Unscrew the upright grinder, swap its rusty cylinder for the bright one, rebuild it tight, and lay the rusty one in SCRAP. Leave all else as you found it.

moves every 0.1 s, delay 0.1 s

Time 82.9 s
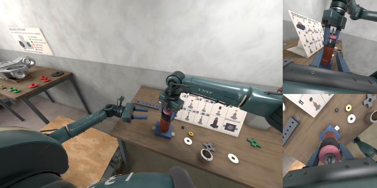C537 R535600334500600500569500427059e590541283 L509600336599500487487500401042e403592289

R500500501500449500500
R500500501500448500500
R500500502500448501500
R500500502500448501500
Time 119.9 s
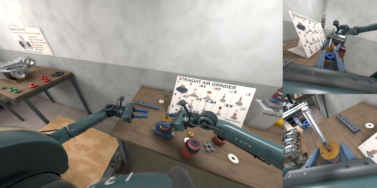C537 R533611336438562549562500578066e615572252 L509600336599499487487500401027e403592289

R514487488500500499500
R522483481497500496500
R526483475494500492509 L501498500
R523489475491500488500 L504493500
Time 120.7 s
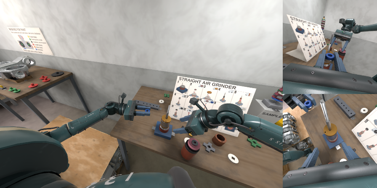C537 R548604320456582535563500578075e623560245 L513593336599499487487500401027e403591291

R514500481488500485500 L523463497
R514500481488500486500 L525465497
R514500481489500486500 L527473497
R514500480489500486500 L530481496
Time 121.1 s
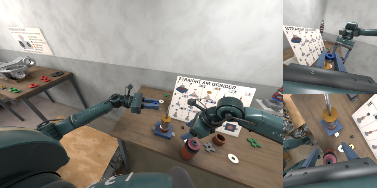C537 R554604312475595520563500578075e622555249 L523579335599500487487500401027e406587298

R514499481489499486500 L532489496e519495518
R514499481489499486500 L530496497e518496515
R513498482490497486500 L525500498e517500511
R508499489494480491500 L515504498e511503504
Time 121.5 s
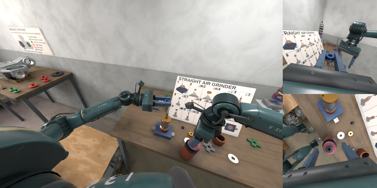C537 R560603303495600504562500579075e621550253 L536575333599499487487500401027e414586306

R503499496498461497500 L505506499e504504499
R500500500499452499500 L500505500e501503498
R499500500500450500500 Le500501499
R499500500500451500500
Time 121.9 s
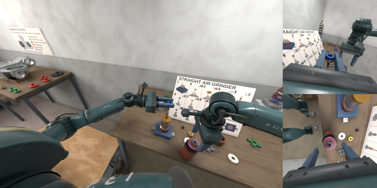C537 R561603301501600500510500599075e620548255 L539576333599500487487500401027e418587306

R500500500500450500500
R500500500500451500500e500494501
R500500500500450500500
R500500500499451500500
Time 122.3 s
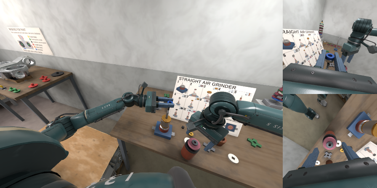C537 R561603301501600500440500580075e620546256 L539576333599500487487500401027e417586306

R500500500499451500500
R500500500500451500500
R500500500500450500500
R500500500500450500500
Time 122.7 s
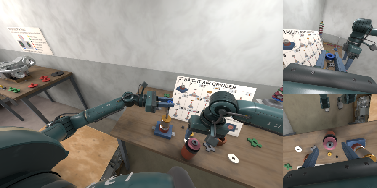C537 R561602301500600500402500519075e620545256 L539576333599500487487500401027e417586307

R500500500500450500500
R500500500500451500500
R500500500499454500500e501494500
R500500500499471500500
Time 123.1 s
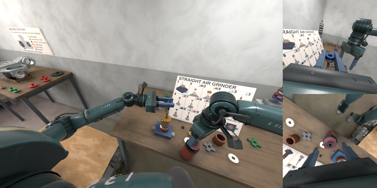C537 R561602301500600500414500448075e620545256 L539576333599500487487500401027e417586307

hold
hold
R500500500500500500500
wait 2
L501501499
L501502499
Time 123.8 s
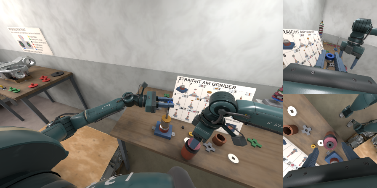C537 R561603301500600500425500434075e620544256 L539576333599500487487500401027e417587306

L501506499
L500510500
L500514500
L500519500
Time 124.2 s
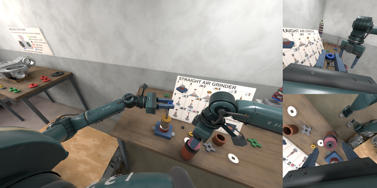C537 R561603301500600500425500434075e620544256 L539578332599499487487500401027e418588306

L500524500
L500526499500499501500
L500517500
L500506500
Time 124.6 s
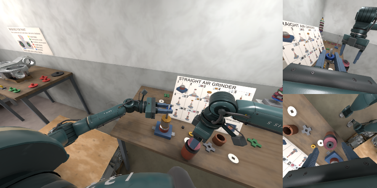C537 R561603301500600500425500434075e620544256 L539587332599499488488500401027e419593302

L500501500
hold
hold
L500502500
L500504501
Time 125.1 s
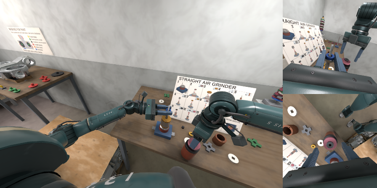C537 R561603301500600500425500434075e620544256 L539589332599500488488500401027e419593301

L500506501
L500508500
L500510500
L500512500
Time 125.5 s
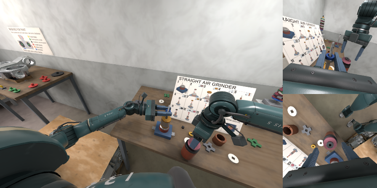C537 R561603301500600500425500434075e620544256 L539591332599500488488500401027e420594300

L500516500
L500519499
L500515500
L500511500
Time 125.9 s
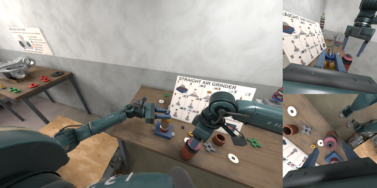C537 R561603301500600500425500434075e620544256 L539598332599500488488500401027e421597298

L500508500
L500512500
L500513500
L500513500
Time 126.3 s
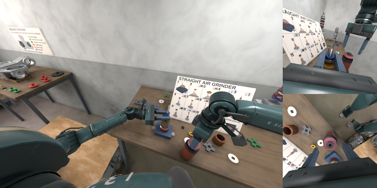C537 R561603301500600500425500434075e620544256 L539600333599499488488500401027e422599297

L500513500
L500513499
L500514499
hold
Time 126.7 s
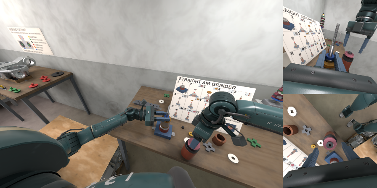C537 R561603302500600500425500434075e620544256 L539602333599498488488501401027e423600296

hold
R501511501 L500507500
R501522501 L500502500
R500525501500500501500 L500500500
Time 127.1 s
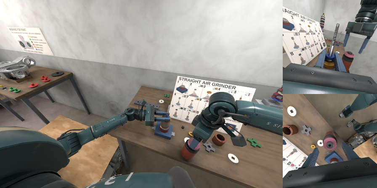C537 R561604301500600500425500434075e620545256 L539602333599498488488501401027e423600296

R500522501 L500500500499500501517
R500517500
R500512500
hold
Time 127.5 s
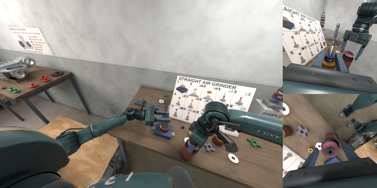C537 R561614301500600500425500434075e619549256 L539602332599499488488500401038e422599296

R500502500
R500501500500500500460
R500500500500500500460
R500500500500500500460
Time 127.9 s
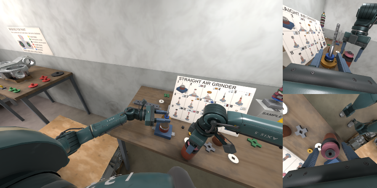C537 R561615301500600500425500434073e619550256 L539602332599500488488500401044e422599296

R500500500500500500460
R500500500500500500490
R500500500500500500490
R500500500500500500490 L497500500
L486499501
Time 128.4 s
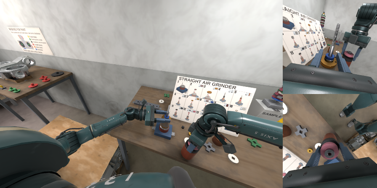C537 R561615301500600500425500434059e619550256 L539602332599500488488500401044e422599296

L472498503500501500533
L460497505
L453497506500500500500
L449497506
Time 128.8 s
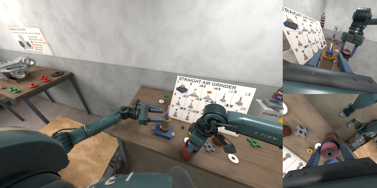C537 R561615301500600500425500434059e619550256 L528601334599500487487500401056e415597294

L451497505500500501500
L470498503
L490499501
hold
